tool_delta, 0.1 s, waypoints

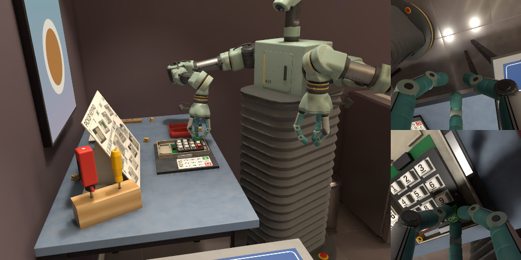R -11 538 1347, -13 98 -16, 77 21 60, 11, tips 0 -14 145, 9 6 145, -14 7 145. L 343 397 941, 0 100 0, 40 0 -91, 25, tips 0 20 147, 18 -10 147, -18 -10 147. Base. Camera 1446, -1 35 94, 100 4 0

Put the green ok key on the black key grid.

R498500501492504499489t499512494i497498499m512489492 L500500500499500501499t500500500i500500500m501500500 B500500500
